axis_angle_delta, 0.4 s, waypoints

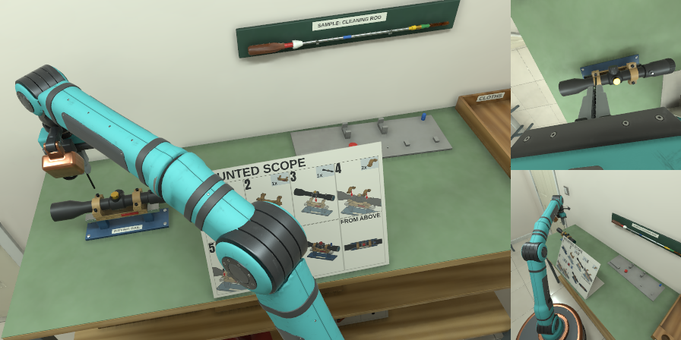R 627 550 1057, 0 0 -100, 0 -100 0, 4. Base. Camera -147 204 1757, 70 -6 -72, -15 -99 -7

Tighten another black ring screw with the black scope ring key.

position: -0.1 0.1 -1.8; gripper: 0.4
base: 0.0 0.0 0.0
